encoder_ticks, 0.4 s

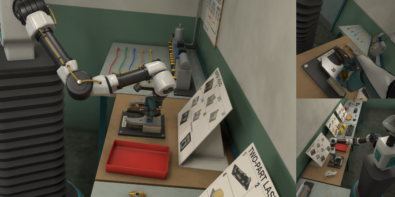R joints 21 42 82 77 -97 -75, 438 -398 81, 0 1 -100, 23 97 1, 22, tips 14 28 124, 24 65 125, 7 66 125, -10 43 56, -22 42 51. Torso joints 435. Base. Camera -193 -1529 764, 43 80 -42, 89 -44 9
2291,2522,2978,2925,941,1196,22,14,28,124,24,65,125,7,66,125,-10,43,56,-22,42,51,435,0,0,2048

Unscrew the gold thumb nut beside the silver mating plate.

2321,2503,2947,2908,886,1133,27,14,25,124,24,69,125,6,69,125,-10,43,56,-22,41,51,435,0,0,2048
